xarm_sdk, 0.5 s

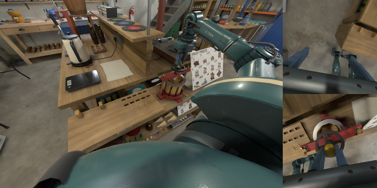R 404 -557 270, 0 0 -100, -24 -97 0, 27. L 482 332 409, 0 0 -100, 0 -100 0, 110. Base. Head -35 46. Camera 95 -46 556, 56 -40 -72, -58 -82 0
right.set_servo_cartesian([404.2, -556.7, 269.9, -180.0, -0.2, -14.1])
right.set_gripper_position(207)
left.set_servo_cartesian([482.2, 332.2, 408.5, 180.0, 0.0, 0.1])
left.set_gripper_position(850)
base.move(0.0, 0.0, 0.0)
head.move(-35.2, 46.3)

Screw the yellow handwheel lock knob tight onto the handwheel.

right.set_servo_cartesian([404.3, -556.5, 258.2, -180.0, -0.2, -13.7])
right.set_gripper_position(0)
left.set_servo_cartesian([482.3, 332.3, 408.2, 180.0, 0.0, 0.1])
